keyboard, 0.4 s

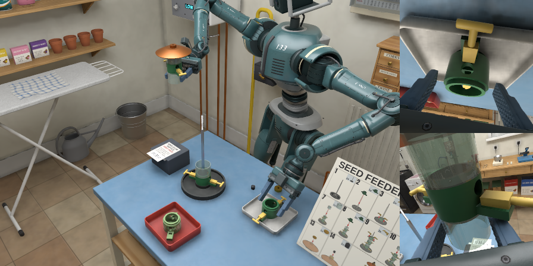R -107 552 1254, -47 18 -86, -88 0 48, 57. L 223 852 861, -53 77 -36, 56 0 -83, 80. Base. Camera 1788, -1 54 84, 100 2 0

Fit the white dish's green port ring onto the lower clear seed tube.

R> x8 L> x30
